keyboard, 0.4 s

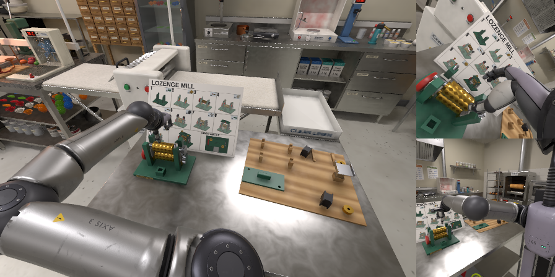R -162 420 532, 0 99 17, 24 -16 96, 63, tips 13 3 104, 20 77 105, 5 81 105, -8 34 56. Base. Head -78 40. Camera 602, 0 64 76, 100 0 0

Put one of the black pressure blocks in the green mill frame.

> d46 r6 w2 i2 e15 j6 x13 thumb 0 2 0 index 0 -2 0 middle 1 -3 0
